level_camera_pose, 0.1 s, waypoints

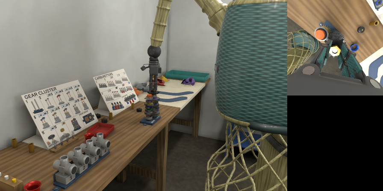R 69 374 1495, 0 100 0, 1 0 100, 29. Base. Camera 601, 1 28 96, 100 -2 0
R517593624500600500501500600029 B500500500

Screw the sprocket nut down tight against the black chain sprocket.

R518594624500600500503500600000
